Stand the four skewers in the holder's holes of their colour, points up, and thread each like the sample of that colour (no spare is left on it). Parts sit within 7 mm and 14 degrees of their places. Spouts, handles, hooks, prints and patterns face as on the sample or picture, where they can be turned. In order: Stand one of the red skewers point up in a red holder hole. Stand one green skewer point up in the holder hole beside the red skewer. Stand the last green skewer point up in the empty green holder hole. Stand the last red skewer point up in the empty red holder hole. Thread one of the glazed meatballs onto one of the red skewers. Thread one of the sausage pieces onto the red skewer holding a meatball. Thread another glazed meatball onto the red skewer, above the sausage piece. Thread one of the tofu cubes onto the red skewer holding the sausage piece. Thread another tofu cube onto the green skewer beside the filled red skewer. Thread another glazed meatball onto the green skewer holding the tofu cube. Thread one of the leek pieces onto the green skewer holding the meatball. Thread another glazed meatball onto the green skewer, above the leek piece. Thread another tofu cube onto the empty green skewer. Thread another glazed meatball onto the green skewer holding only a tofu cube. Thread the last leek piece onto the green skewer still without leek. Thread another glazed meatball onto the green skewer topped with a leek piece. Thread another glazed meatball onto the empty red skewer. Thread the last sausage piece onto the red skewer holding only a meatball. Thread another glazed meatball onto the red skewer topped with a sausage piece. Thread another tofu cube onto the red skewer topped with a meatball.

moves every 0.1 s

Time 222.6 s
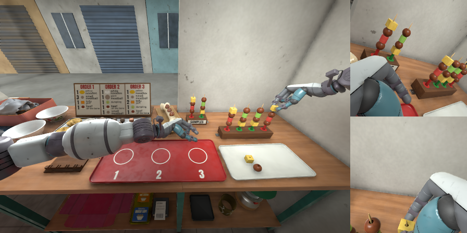C534 R636577390450587503506500600008t523537653i524575655m509556578e662544249 L524601359587544479478497403016t521468653i523417655m508446592e365574301 E510534

R500510501
hold
hold
R500501500
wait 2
R500500500t500503499i500497499
R500499500t500501500i500499500
Rt500499500i500501500
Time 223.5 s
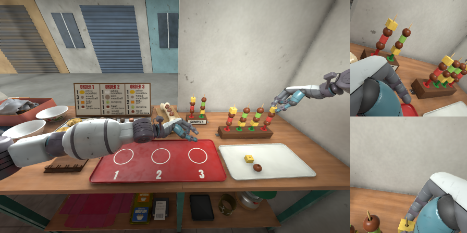C534 R636579390450587503506500600009t523536653i524576655m509556578e662545249 L524601359587544479478497403016t521468653i523417655m508446592e365574301 E510534

hold
Rt500499500i500501500
Rt500499500i500501500
Rt500495500i499505500m500500501
Rt500490500i499512499m500500502
R504500500t499488500i498513500m500499505
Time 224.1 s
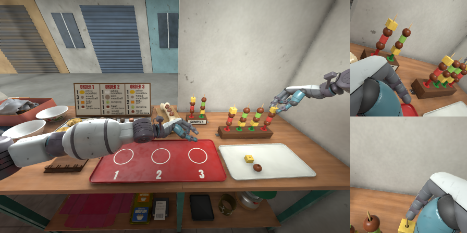C534 R636579390450587503506500600021t522529653i523585654m509556580e662545249 L524601359587544479478497403016t521468653i523417655m508446592e365574301 E510534

R508500499t499489500i498512500m500498509
R514497497t499489500i499510500m500498509e501496498
R518494493t500489500i500510500m500499509
R517487485t500491500i500509500
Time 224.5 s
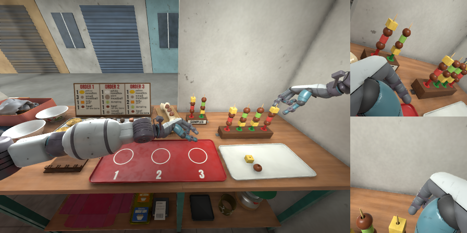C534 R642577388450587503506500600040t521515653i521599655m509554591e662544248 L524601359587544479478497403016t521468653i523417655m508446592e365574301 E510534

R510485475t500496500
R500484465
R492488458
R485494456
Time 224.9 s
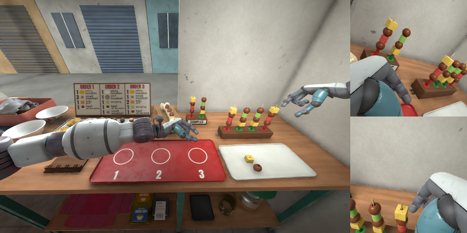C534 R641572374451587503507500600045t521513653i521603655m509554592e667543236 L524601359587544479478497403016t521468653i523417655m508446592e365574301 E510534

R484499460499500500500e509497460
R486501469e506497470
R491501480e503498481
R495502491e502498490
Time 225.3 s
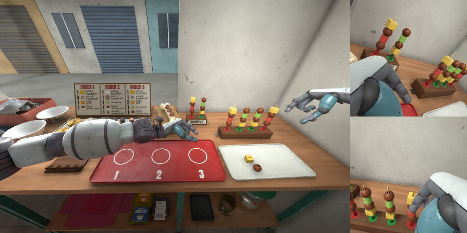C534 R637572363451587503507500600045t521513653i521603655m509554592e670543223 L524602359587544479478497403016t521468653i523417655m508446592e365574301 E510534

R499501498e500498498
hold
R500497501
R500502499
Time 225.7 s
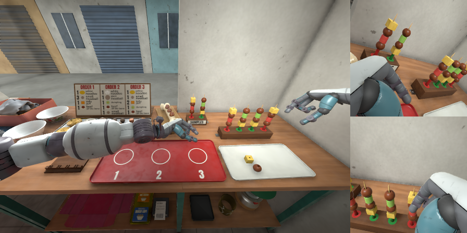C534 R637573363451587503507501600045t521513653i521603655m509554593e670542222 L524602359587544479478497403016t521468653i523417655m508446592e365574301 E510534

hold
hold
hold
hold
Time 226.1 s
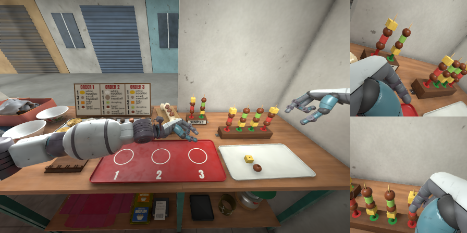C534 R637572362451587503507501600045t521513653i521603655m509554593e670543222 L524602359587544479478497403016t521468653i523417655m508446592e365574301 E510534

hold
hold
hold
hold
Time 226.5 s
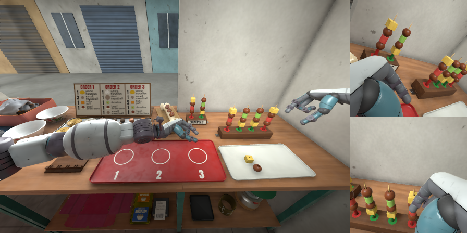C534 R637572362451587503507501600045t521513653i521603655m509554593e670543222 L524602359587544479478497403016t521468653i523417655m508446592e365574301 E510534

done
